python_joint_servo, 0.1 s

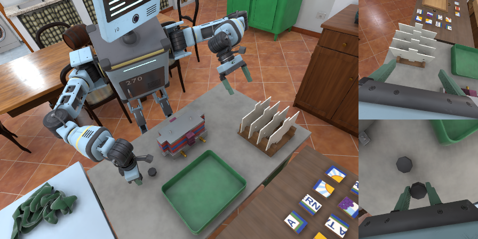R joints 114 31 -92 76 88 -86 -41, 606 -204 51, 0 1 -100, 100 -8 0, 39. L joints 141 74 -98 130 66 -83 -109, 504 362 232, 63 16 -76, 25 -97 1, 110. Torso joints 392. Base. Camera 1068 -92 810, -66 17 -73, 39 91 -14
right.servo_j([1.997, 0.544, -1.598, 1.319, 1.538, -1.493, -0.718])
right.gripper.move(0.039)
left.servo_j([2.468, 1.296, -1.715, 2.263, 1.152, -1.440, -1.910])
left.gripper.move(0.110)
torso.move(0.392)
base.move(0.000, 0.000, 0.000)

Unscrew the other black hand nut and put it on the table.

right.servo_j([1.993, 0.544, -1.599, 1.321, 1.534, -1.489, -0.720])
right.gripper.move(0.035)
